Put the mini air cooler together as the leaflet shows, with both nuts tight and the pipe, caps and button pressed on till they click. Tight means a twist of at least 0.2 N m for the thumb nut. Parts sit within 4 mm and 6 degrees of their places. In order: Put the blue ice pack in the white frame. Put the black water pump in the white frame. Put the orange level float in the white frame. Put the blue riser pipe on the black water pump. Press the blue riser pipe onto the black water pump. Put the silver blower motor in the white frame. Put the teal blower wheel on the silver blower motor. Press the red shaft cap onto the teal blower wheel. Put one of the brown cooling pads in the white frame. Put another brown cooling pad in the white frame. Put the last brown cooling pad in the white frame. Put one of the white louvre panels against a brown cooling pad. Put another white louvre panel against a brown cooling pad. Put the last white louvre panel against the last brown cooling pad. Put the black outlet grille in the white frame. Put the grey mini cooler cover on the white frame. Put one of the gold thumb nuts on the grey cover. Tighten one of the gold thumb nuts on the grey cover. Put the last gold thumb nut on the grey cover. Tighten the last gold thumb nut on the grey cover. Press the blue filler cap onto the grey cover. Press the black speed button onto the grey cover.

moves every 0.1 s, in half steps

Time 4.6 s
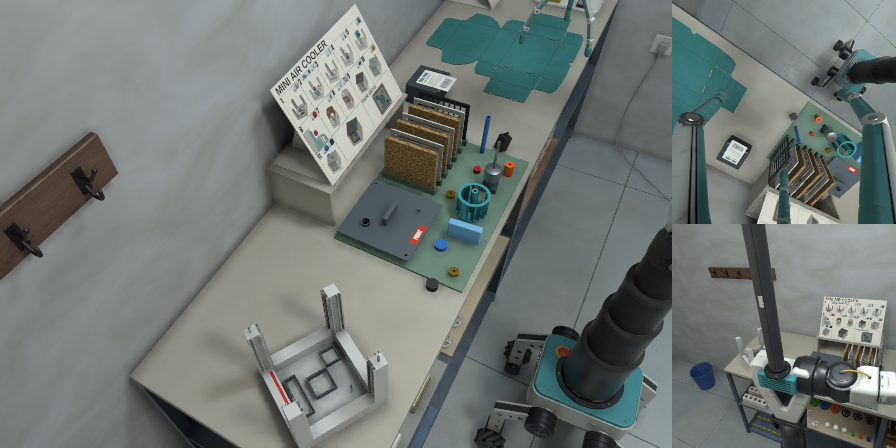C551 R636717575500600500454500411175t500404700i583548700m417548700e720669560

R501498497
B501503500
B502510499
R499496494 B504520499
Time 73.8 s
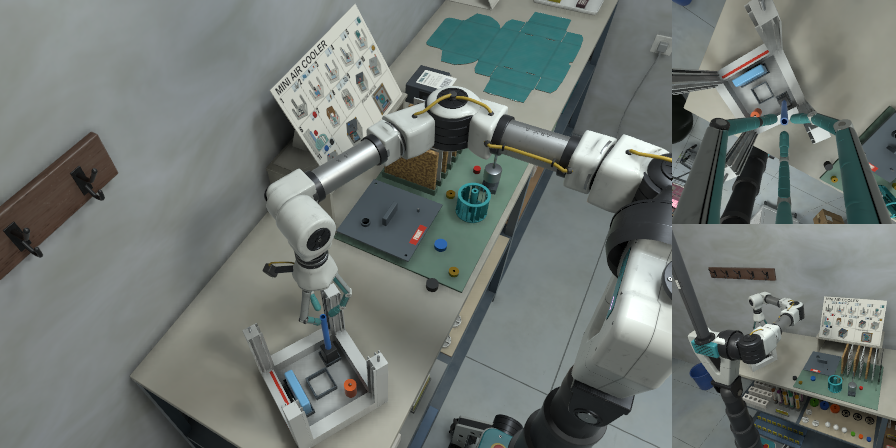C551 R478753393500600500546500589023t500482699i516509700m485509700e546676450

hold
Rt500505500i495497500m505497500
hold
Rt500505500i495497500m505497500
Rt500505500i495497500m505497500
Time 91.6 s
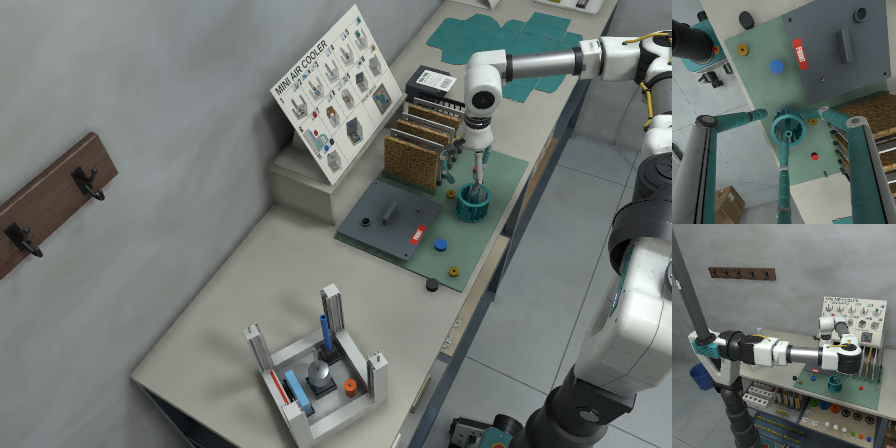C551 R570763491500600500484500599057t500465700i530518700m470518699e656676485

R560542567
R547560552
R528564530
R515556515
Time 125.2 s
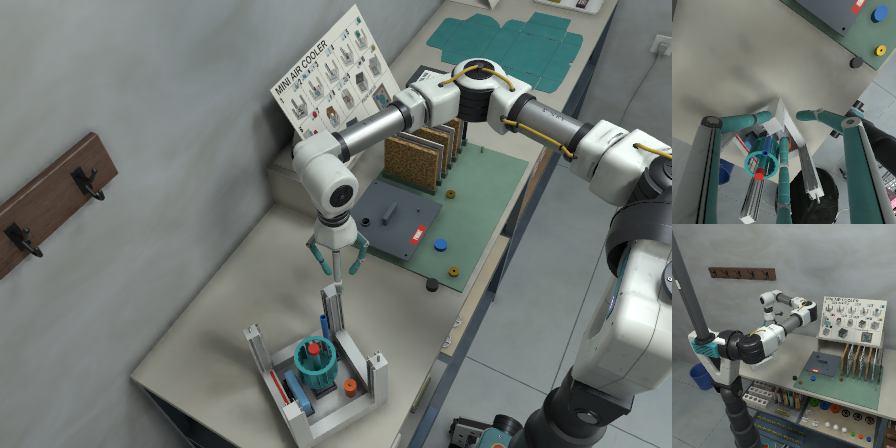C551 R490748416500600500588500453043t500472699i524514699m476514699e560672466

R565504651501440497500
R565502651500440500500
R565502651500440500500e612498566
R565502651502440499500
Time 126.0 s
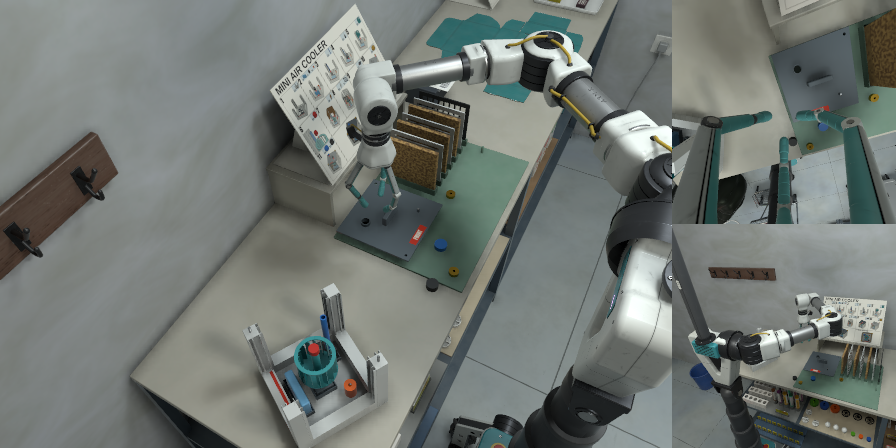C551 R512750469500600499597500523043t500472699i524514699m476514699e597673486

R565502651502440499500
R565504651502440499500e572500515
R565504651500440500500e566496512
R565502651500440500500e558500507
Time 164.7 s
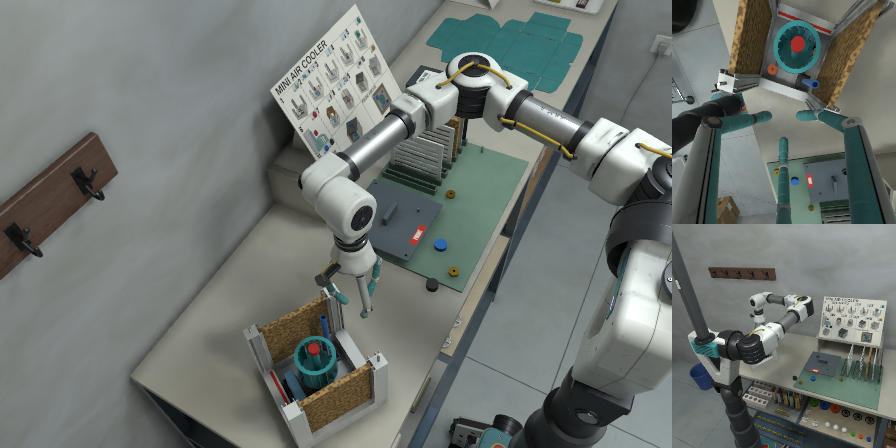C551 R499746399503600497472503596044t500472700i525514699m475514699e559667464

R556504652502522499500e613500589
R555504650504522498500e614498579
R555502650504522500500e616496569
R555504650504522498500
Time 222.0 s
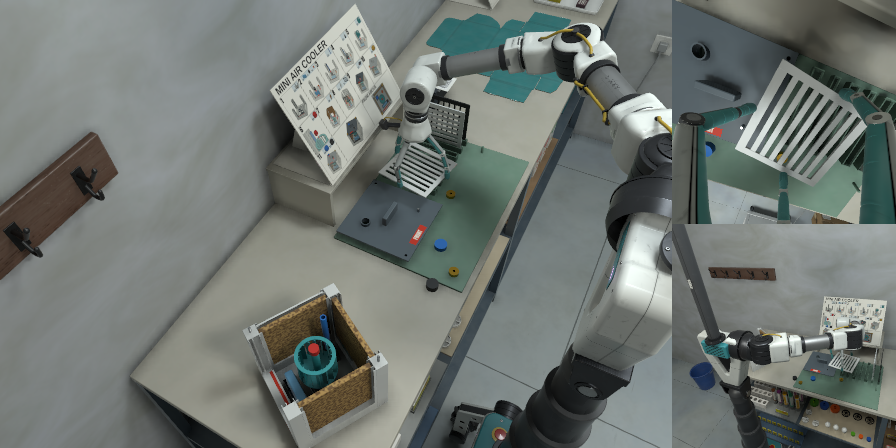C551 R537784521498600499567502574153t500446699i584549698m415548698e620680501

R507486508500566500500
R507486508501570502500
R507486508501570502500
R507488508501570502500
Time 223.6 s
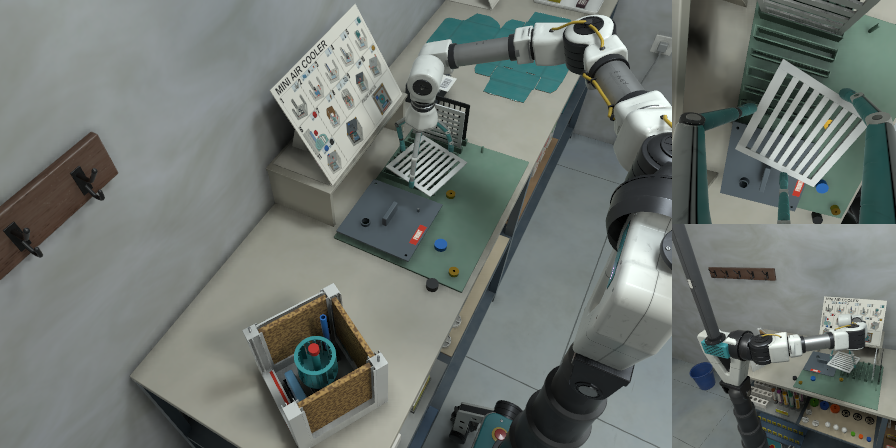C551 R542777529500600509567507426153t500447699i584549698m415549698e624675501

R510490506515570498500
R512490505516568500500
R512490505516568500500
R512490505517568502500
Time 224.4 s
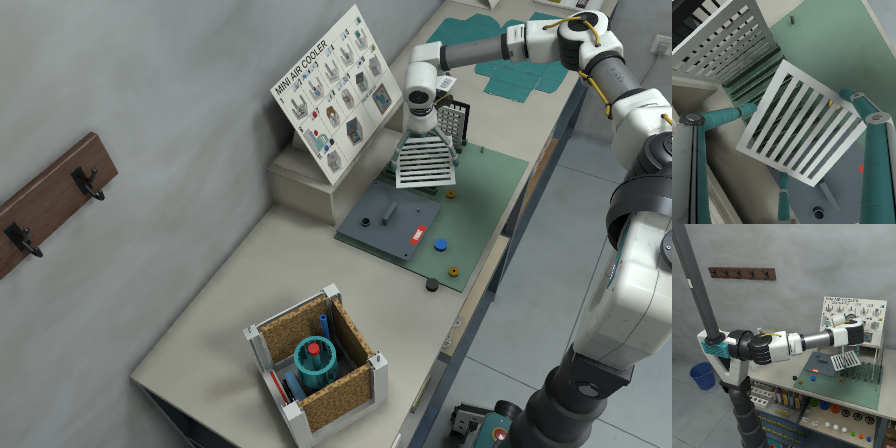C551 R546775533511597524497524403153t500447699i584549698m415549698e621673501

R504488503535560501500e457492496
R498490501545550495500e442490491
R493490499554540491500e415496487
R486490496561526482500e393502479
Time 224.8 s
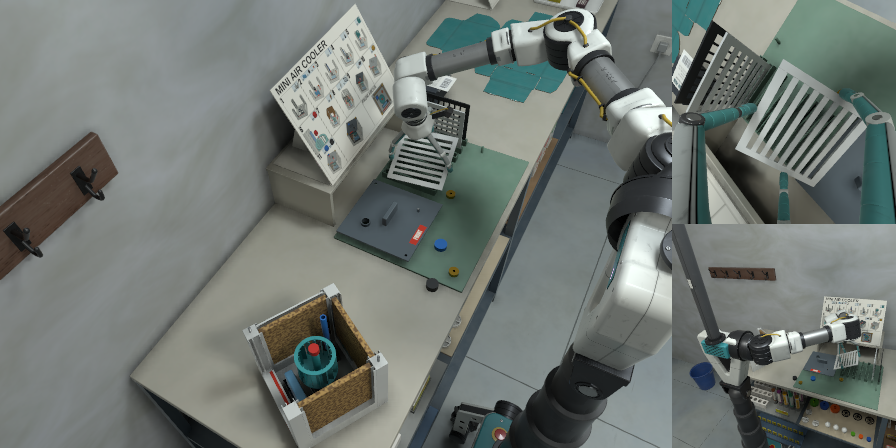C551 R548773535523588542464548420153t500447699i584549698m415549698e611671500

R484492495563516474500e375510468
R481492495563508470500e370522460
R479494495560502467500e373532451
R482494496554500470500e384538447
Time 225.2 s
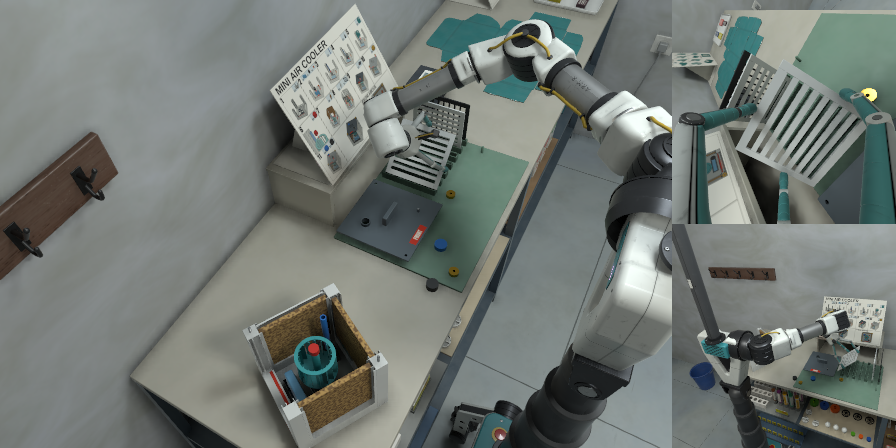C551 R546771537540562567469578446153t500447699i584549698m415549698e590673494

R485496497545500473500
R487498498533500482500
R490506499521500488500
R494506501
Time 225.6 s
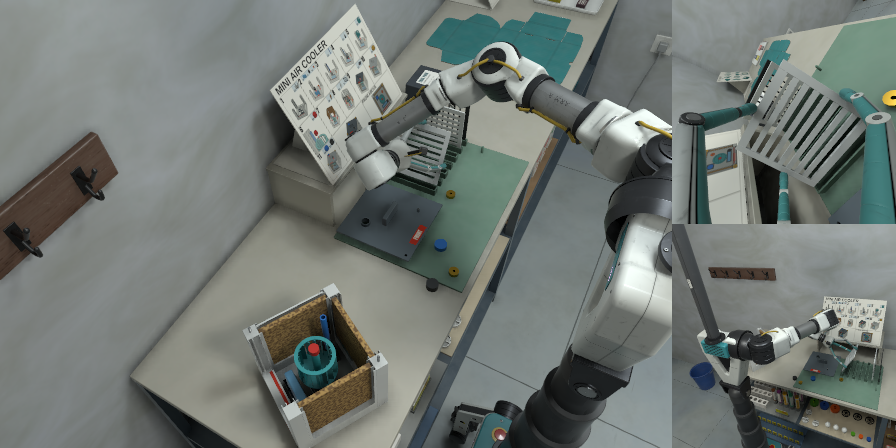C551 R543769538546540579480592465153t500447699i584549698m415549698e576679486

hold
R499500498502500499500
hold
hold
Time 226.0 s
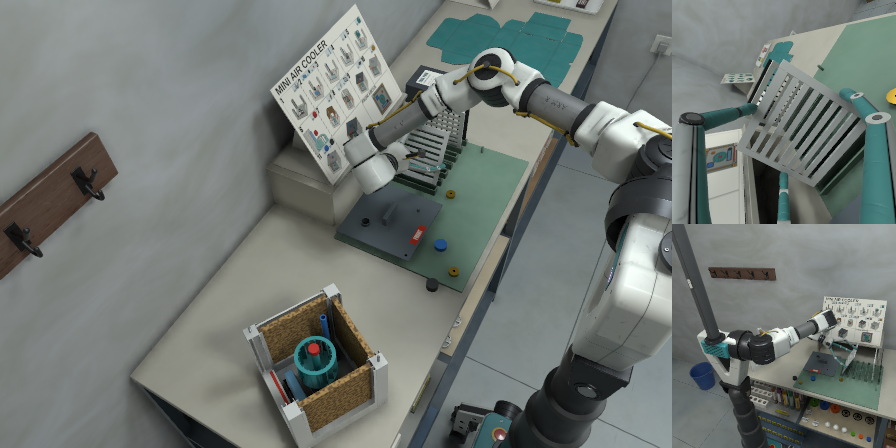C551 R543770538547538580481592467153t500447699i584549698m415549698e574681485

hold
R500502496
R499510494
R498516492
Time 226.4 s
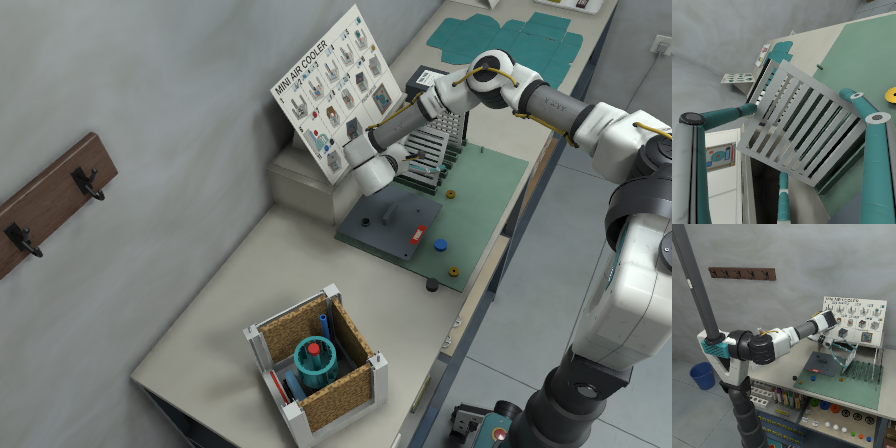C551 R543772538547538580481592467153t500447699i584549698m415549698e574682485

R498520492
R498520492498500501500
R499522494
R500520496
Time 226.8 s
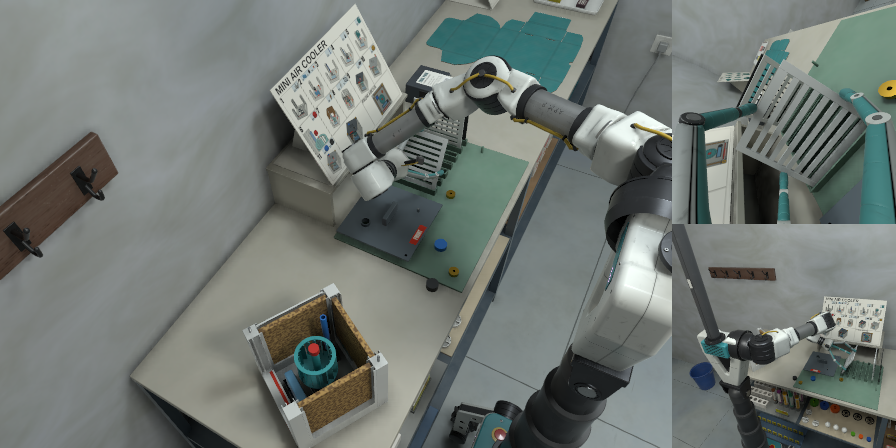C551 R542776537547539579481592466153t500447699i584549698m415549698e573684484

R500516496498500501500
R500510496
hold
R503500496
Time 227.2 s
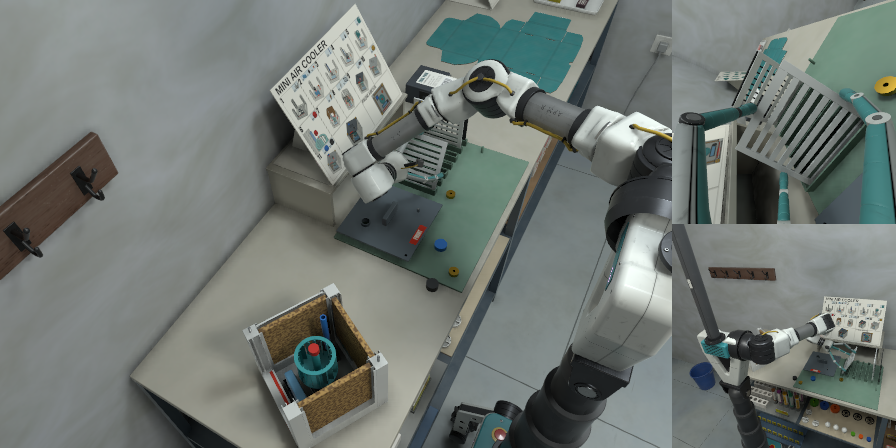C551 R542778537547540579481592465153t500447699i584549698m415549698e572686483

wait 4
R503498496
hold
hold
Rt500486500i511506495m490506496
Ri512507494m489507494
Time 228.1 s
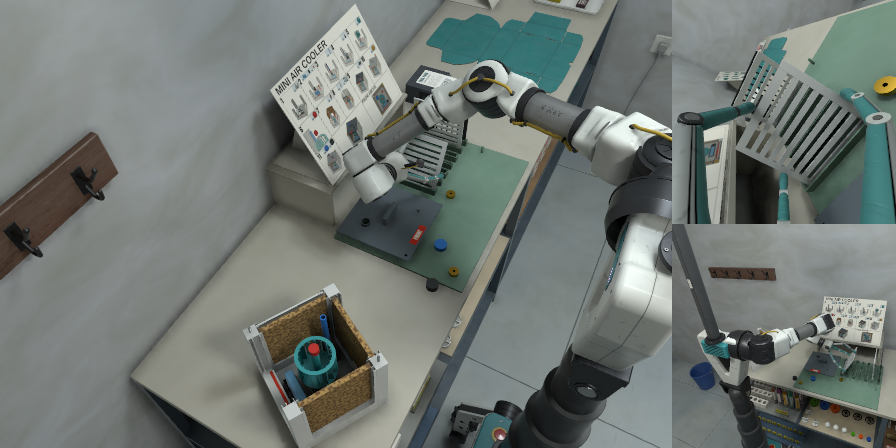C551 R542778537547540579481592465165t500439699i588552697m410551697e573686483

Rt500486499m489507494
Rt500491500i504502499m497502499
Rt500495501i499499502m502499502
Rt500496501i497497503m504498503
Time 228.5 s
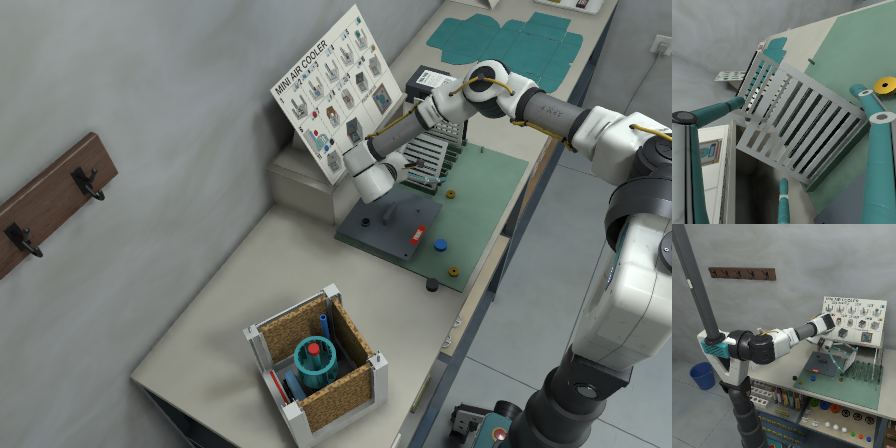C551 R542778537547540579481592465175t500427699i595556694m404555694e573686483

Rt500496501m503498502
Rt500495500
Rt500495500
Rt500496500
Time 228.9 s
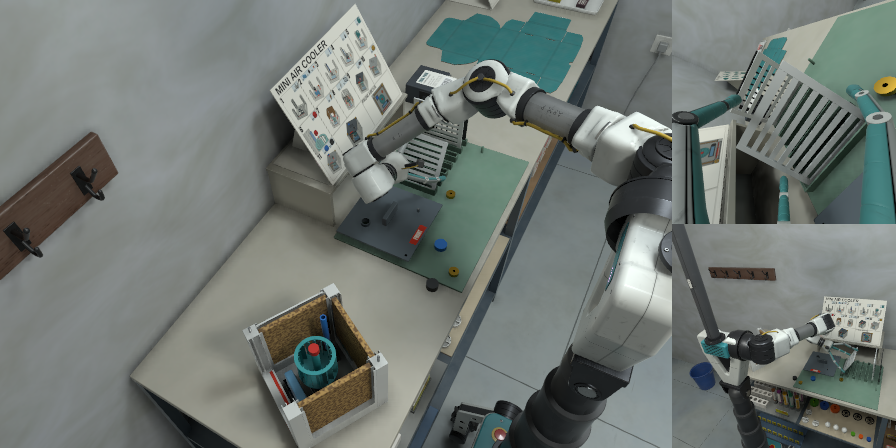C551 R542778537547540579481592465175t500421699i593553696m407553696e573686483

hold
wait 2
R493490483t500506500i486492504m514492504
R487480473497500504500t500511500i481489504m519489504
R487472473490500508500t500512500m516491503
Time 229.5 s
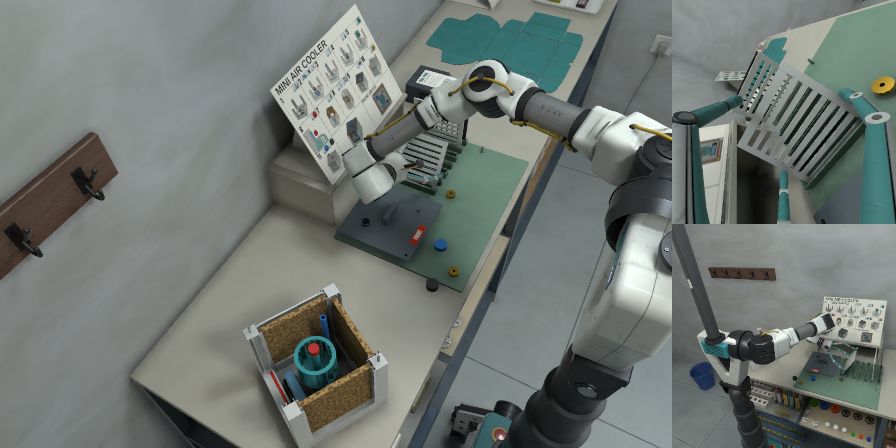C551 R541777535546540579480592465159t500426700i580546699m420546699e572686483

R498466483482500512500t500512500i489494500m497502500
R508462498470500516500t500512500i490494500
R515458506461500521500t500512500i490494500
R517456511459502525500t500512500i490494500
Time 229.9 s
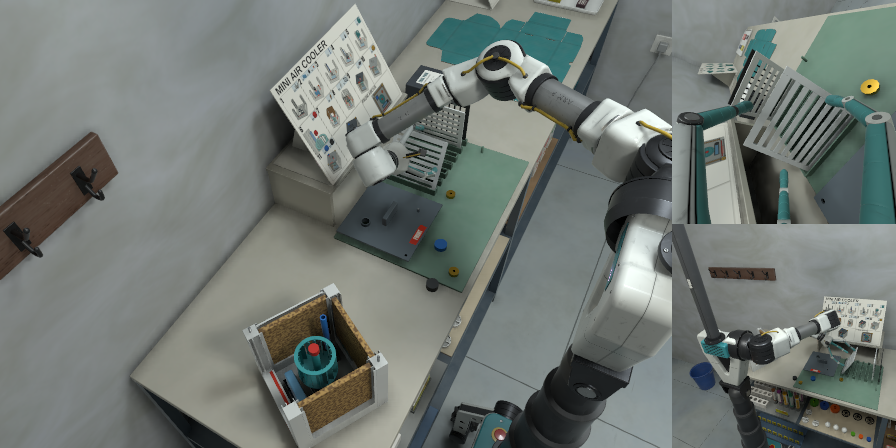C551 R541773533542555572473583452139t500442700i565537700m417548699e581677490

R518454513457502526500t500512500i490494500
R517456514457502526500t500512500i490494500
R517456514459500525500t500512500i490494500
R517460514459500525500t500512500i490494500
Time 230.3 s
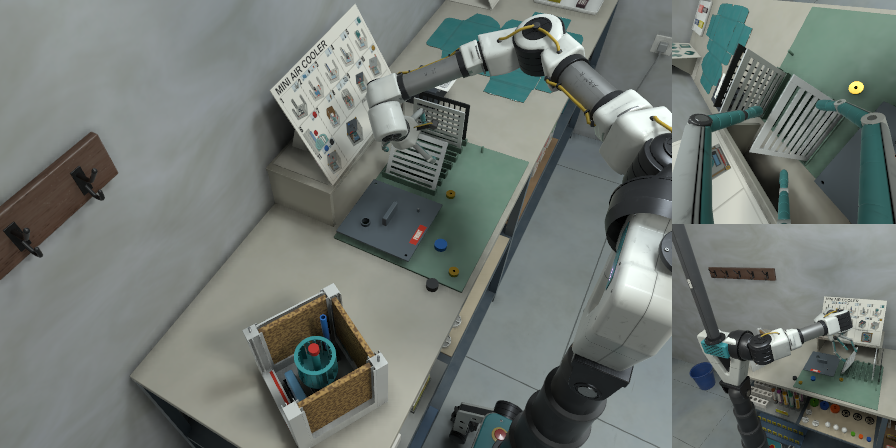C551 R543767535532577555461563433118t500459700i552530700m417548699e600670497

R517462514459500525500t500512500i490494500
R516468516458500523500t500512500i489494500
R514472517460500522500t500505500i489494500
R515478519460500522500t500505500i489494500
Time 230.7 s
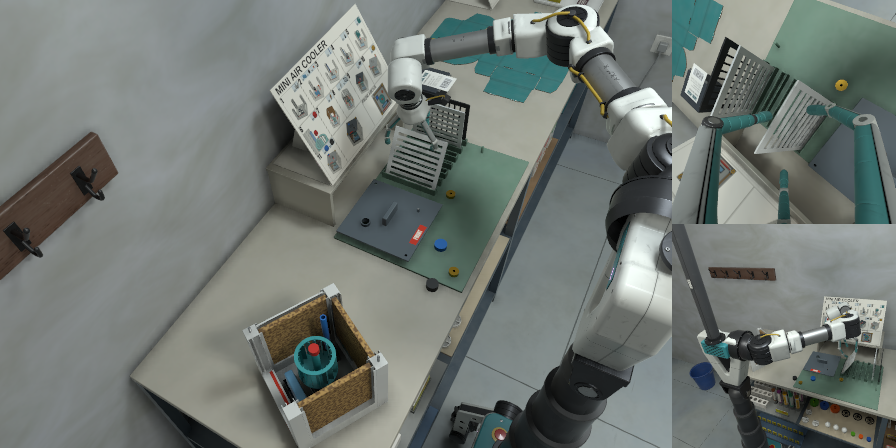C551 R545763537520592534454539421098t500473700i538522700m417548699e615669501

R513482520461502524500t500504500i490494500
R514486522461502524500i489494500
R513490523462500523500i489494500
R511494524462500523500t500503499i497499499m506497502
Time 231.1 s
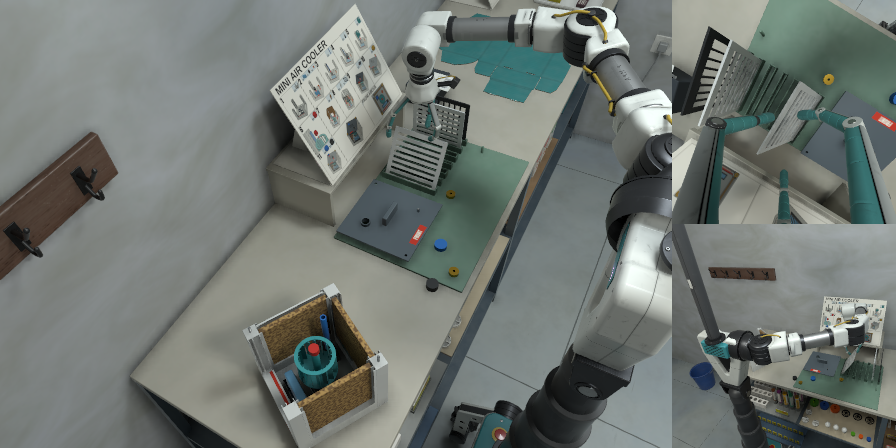C551 R546761539509599513450516415086t500477700i526515700m417548699e624671501

R510498522464500522500t500507498i495497498m514492504
R511500524464500522500t500499500i498498500m504498500
R509502525465500524500m503498498
R509506525464500522500m505497498
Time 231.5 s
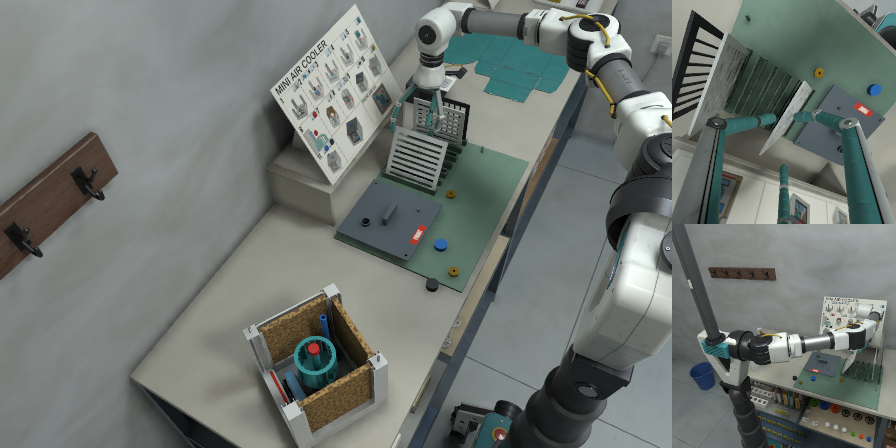C551 R547761542496600491449491414074t500479699i521512699m426543701e626675501

R508508523466500521500m508495499
R506508519471500518500m510494500
R505506513478500514500m510494500
R504502507487502509500m510494500
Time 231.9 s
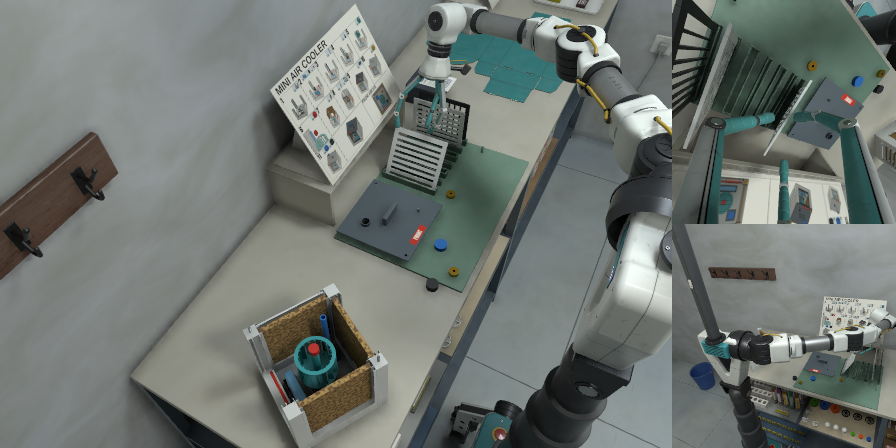C551 R547763545484595472452468418067t500477699i521511699m436537700e621681501

R503498501494502506500m510494500
Rm510494500
R503496496m510494500
R503498496500500500500m510494500
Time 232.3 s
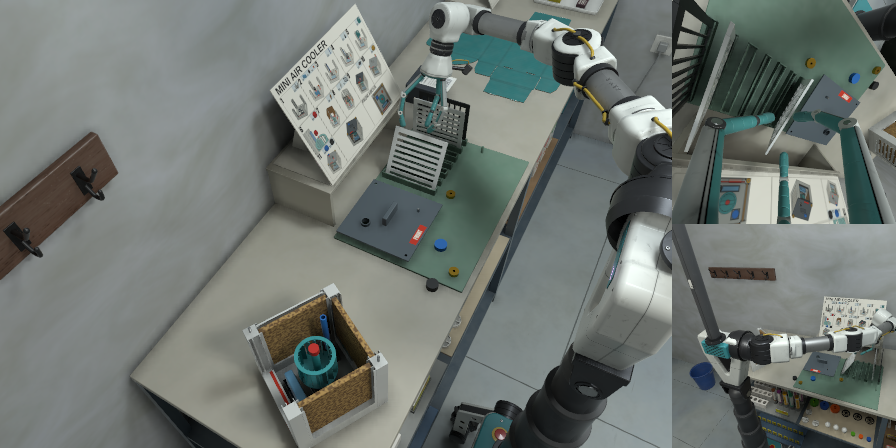C551 R547763546481593468452463420055t500477699i521511699m451528700e620682501

Rm510494500
Rm511494500
Rm511494500
Rm511494500
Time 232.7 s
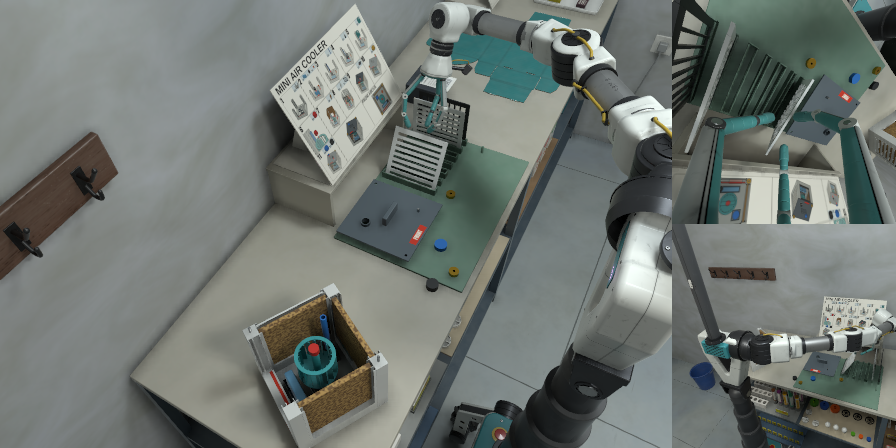C551 R547763546481593468452463420045t500477699i521511699m465520700e619683501

Rm510494500
R502496495m511494500
Rt500503499i496498499m503498499
R500496491t500501500i499500500m501500500
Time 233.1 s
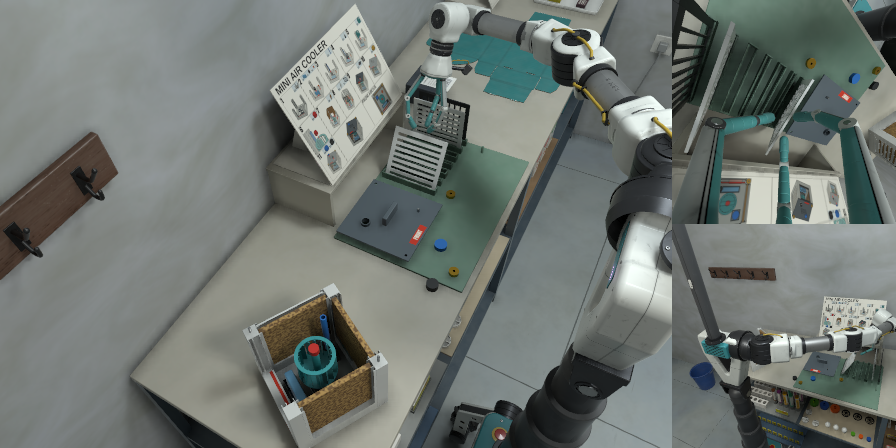C551 R547763546481593468452463420035t500478699i520511699m477513699e619683501

R496500484498500501500t500504500i496498500m504498500
R493506479496500502500t500503501m510494501
R493516479t500504500i496498500m509495500
R495520482t500503500m504497500
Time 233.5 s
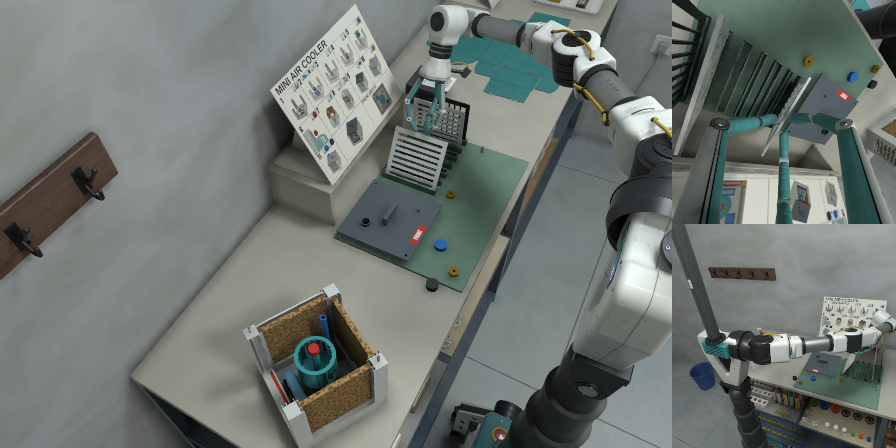C551 R546765544480592467453461421023t500482699i516509699m485509700e620683501

R497520486t500504499i496498499m504498498
R496516489t500501500i500500501m501499500
R499510489t500502499i497498499m504498499
R500504491t500499501i501500501m499501501
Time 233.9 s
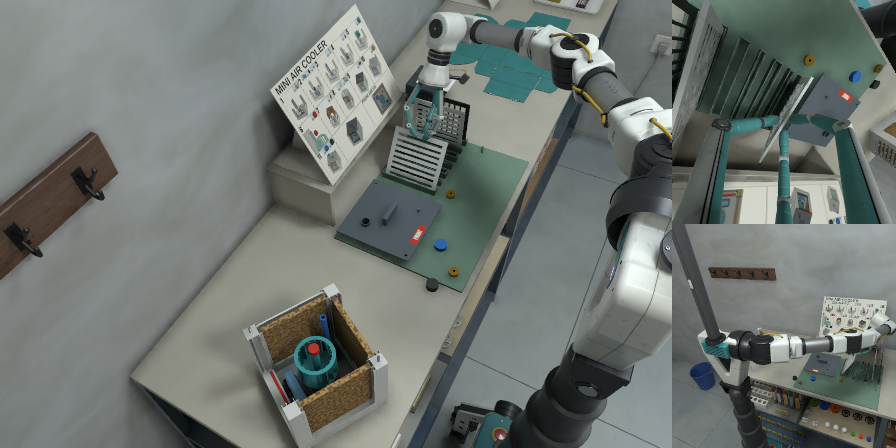C551 R545768543480592466453461421017t500485699i513508699m487507699e620685500

R502500495
hold
Rm499500500
hold
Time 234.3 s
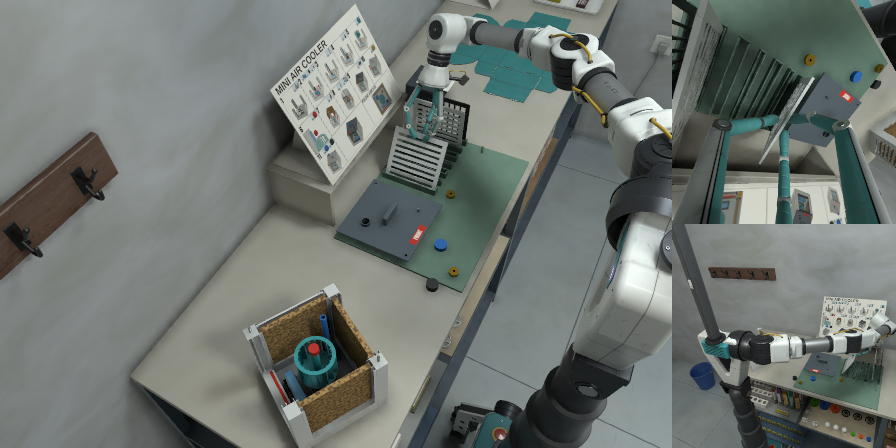C551 R545769542480592466453461421019t500484700i514508700m486508700e620685500

hold
Rt500504500i495498500m504498500
hold
Rt500504500i495497499m504498500
R502496495t500505500i497498500m504498500
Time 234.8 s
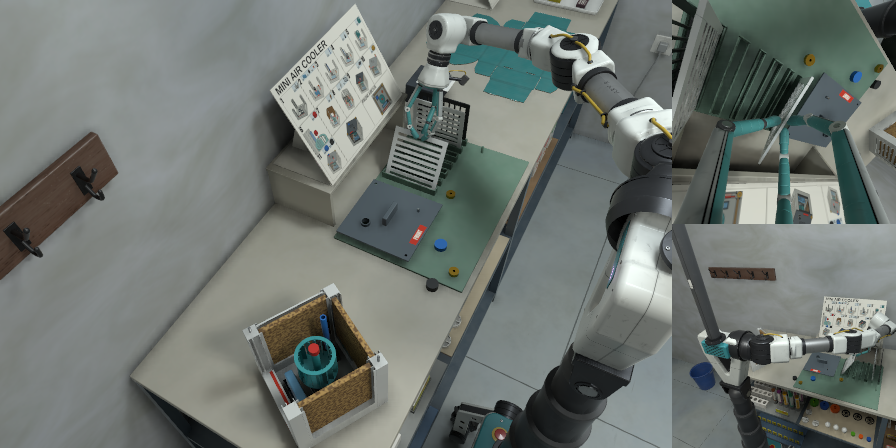C551 R545769542480592466453461421010t500489700i509506700m490506700e620685500

Rt500505500m503498500
Rt500504500i497498500
Rt500506499i496496499m502498500
Rt500508498i496495498m503496499
Rt500509497i496495498
Ri497494498m504494498
hold
Ri498493498m503493498
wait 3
R492484482509500495500
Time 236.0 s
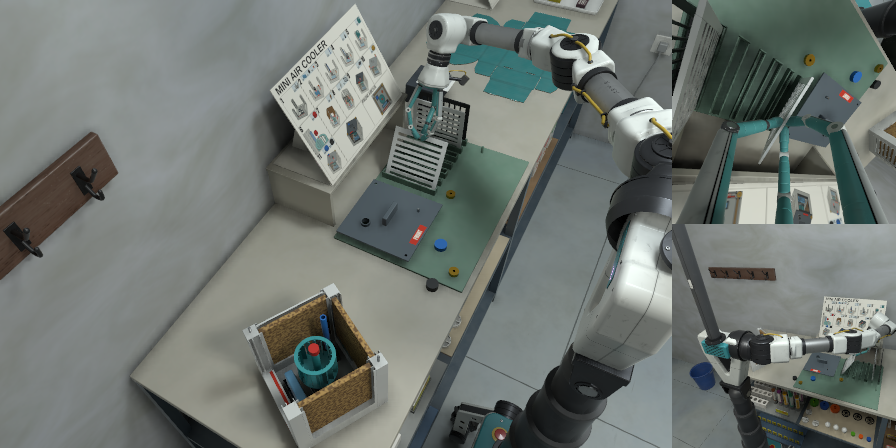C551 R545769542480592466453461421004t500492700i508505700m492505700e620685500

R483470466519500489500e519464505
R474450448528500485500
R469438439533500482500
R466426434538500477500
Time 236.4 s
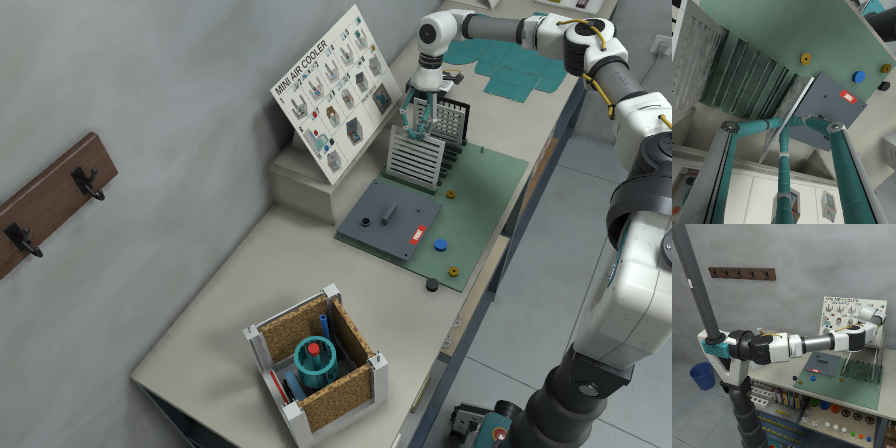C551 R541762536489598482450479416004t500492700i508505700m492505700e625677501

R466418434539498476500
R472412445534500479500
R480410456525500484500
R490402474
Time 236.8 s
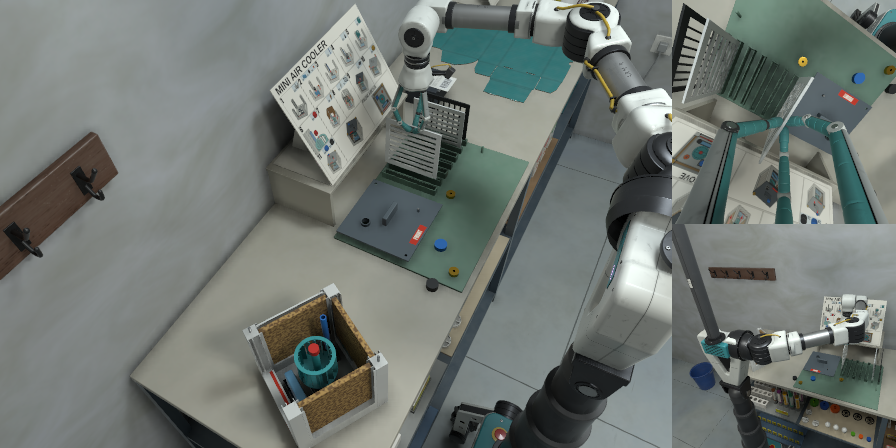C551 R537747528501600501449501414004t500492700i508505700m492505700e623668501

R496392484
R499386487502498499500e495458496
R496386477500496500500
R489400456500492500500
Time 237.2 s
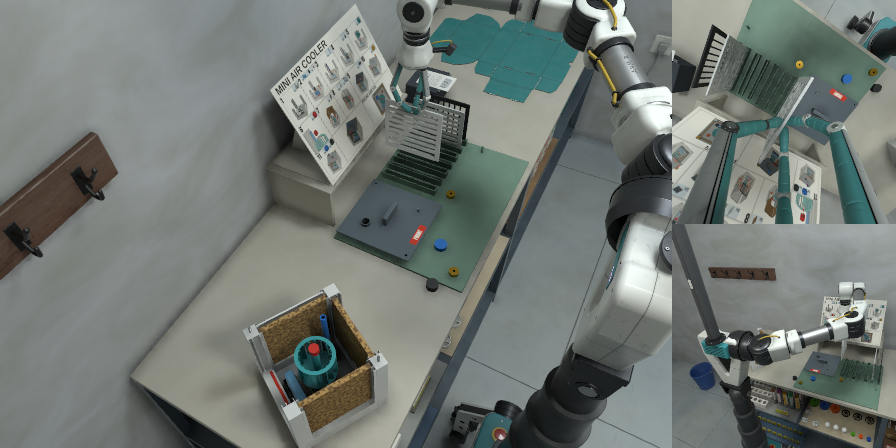C551 R537729526501600503450503414004t500492700i508505700m492505700e622661501

R482418430500488500500
R475444404500484500500
R469464387500480500500
R463476367498478501500
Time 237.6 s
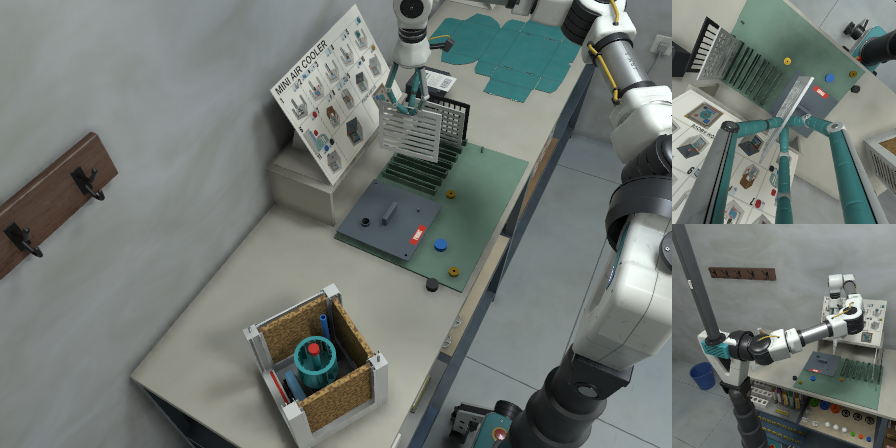C551 R532720510501600503458503409004t500492700i508505700m492505700e620657500

R457480352498474501500e465486494
R454480343498474501500e454482491
R455480340498472501500e448478488
R455480340496472502500
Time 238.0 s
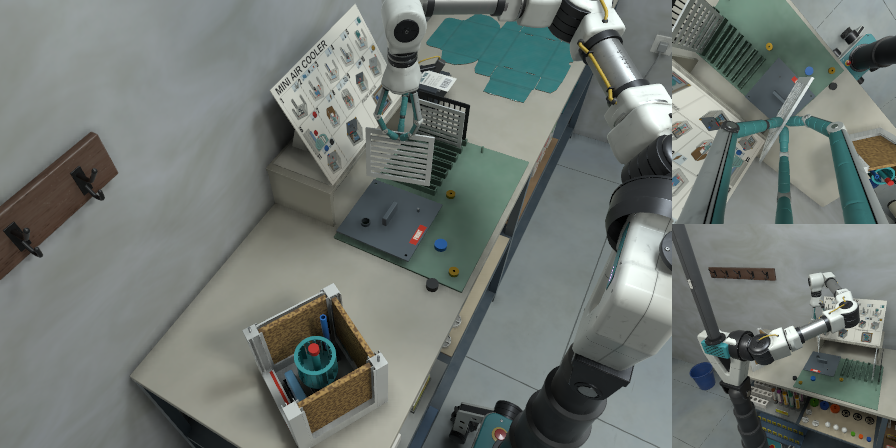C551 R524717484499600503473503404004t500492700i508505700m492505700e612654498

R455482340496472502500
R456482342496472502500
R456482342498472501500
R456482342499474503500
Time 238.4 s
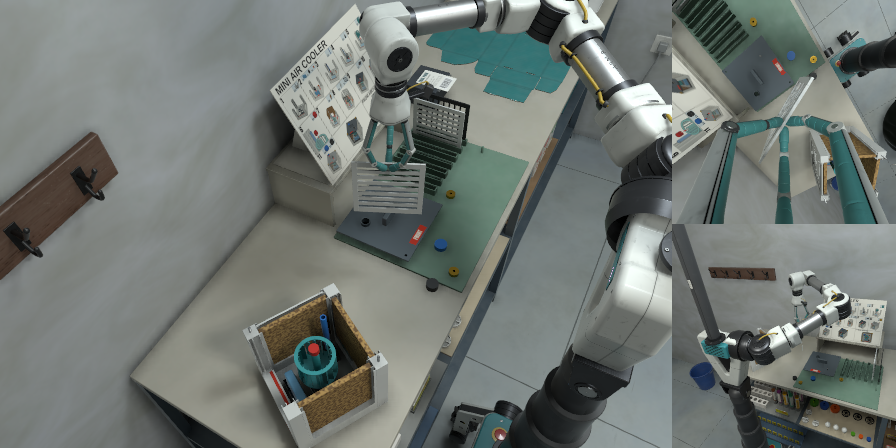C551 R516714457498600502490502401004t500492700i508505700m492505700e599650494

R457480339499472503500e411476458
R457480339499472503500e408474450
R455480340499472503500e406474442
R455482340499472503500
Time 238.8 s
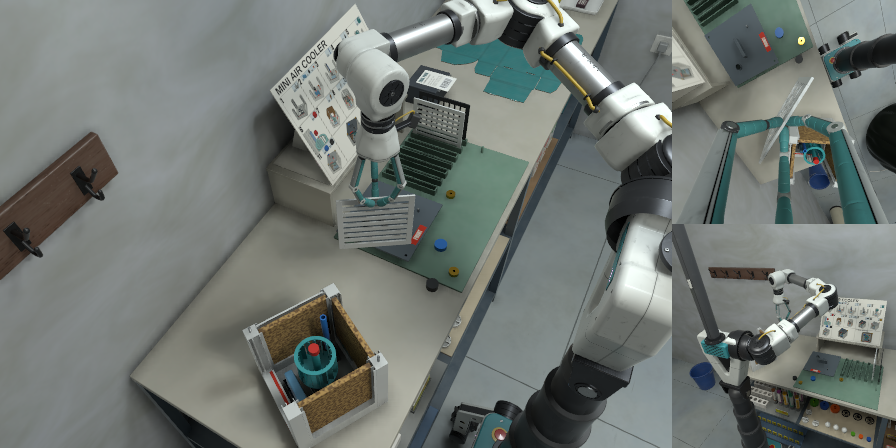C551 R508711430497600501506502400004t500492700i508505700m492505700e581645485

R456482342499474503500
R456482342499474503500
R456480342499474503500
R456480342499472503500
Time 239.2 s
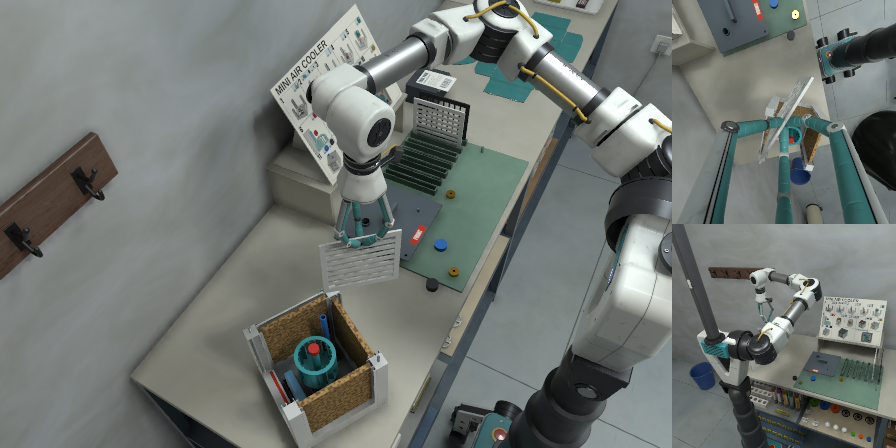C551 R499708403496600501522502403004t500492700i508505700m492505700e564642470

R456482342499472503500
R456482342500472504500
R457482343500472504500
R461482355500474504500
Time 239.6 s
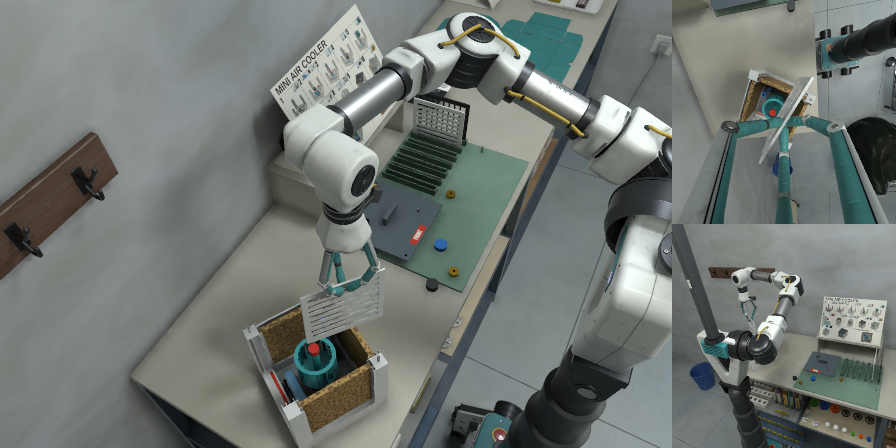C551 R491705376494600500538503408004t500492700i508505700m492505700e549640450

R466486372499478503500
R473494398499482503500
R480506422499486503500
R488520449
